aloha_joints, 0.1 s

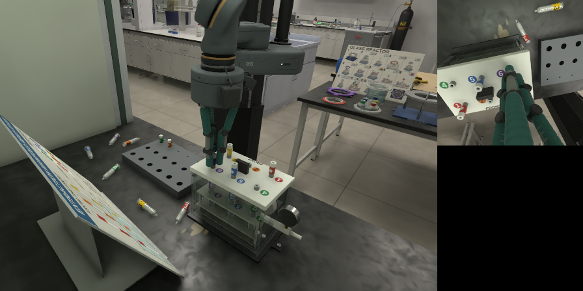R joints 55 -44 47 88 -14 52 -7, 566 -210 176, 0 0 -100, -30 -95 0, 11. Torso joints 865. Camera 1062 -300 485, -86 17 -48, 17 98 5
[0.960, -0.768, 0.823, 1.537, -0.245, 0.910, -0.125, 0.09, 0.865]

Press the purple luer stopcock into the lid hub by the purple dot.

[0.960, -0.768, 0.824, 1.536, -0.245, 0.909, -0.134, 0.17, 0.865]
